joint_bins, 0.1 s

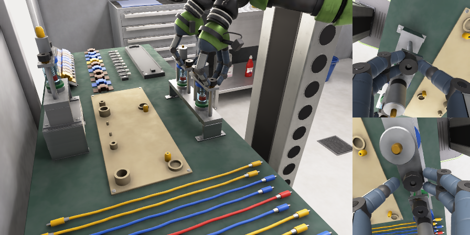R joints -58 -23 125 -37 -85 -116, 275 -36 181, 0 0 -100, -99 15 0, 33, tips 0 -25 145, 12 25 147, -12 24 147. L joints -41 -33 131 -34 -76 -122, 278 130 182, 0 0 -100, 96 27 0, 17, tips 0 16 144, 12 -17 146, -12 -19 146. Torso joints 813. Base. Camera 605 718 478, -30 -79 -53, -93 36 -2

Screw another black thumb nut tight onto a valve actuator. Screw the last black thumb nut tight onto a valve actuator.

127 132 125 124 114 144 67 128 128 128 128 128 128 128 128 128 134 125 129 141 141 103 0 128 126 126 128 130 126 128 130 126 128 128 128 128
